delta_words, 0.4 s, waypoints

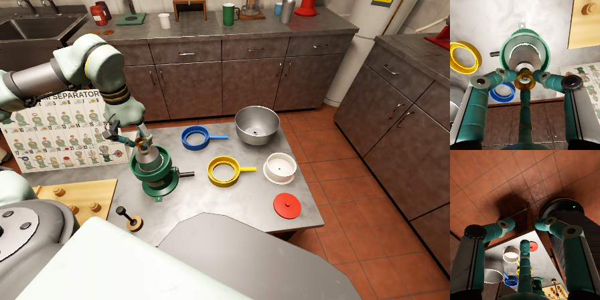R 558 342 198, 0 100 0, -77 0 -64, 37, tips 0 -27 147, 23 13 146, -23 13 146. L -255 415 383, 0 100 0, -87 0 -48, 29, tips 0 22 146, 19 -11 145, -20 -11 146. Base. Head 24 50. Camera 1412, 0 77 64, 100 0 0

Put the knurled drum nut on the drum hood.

R right 0 open 1t500499500i500500500m500500500 L down 8 near 2 close 15t500480490i477513487m523515486 B500500500
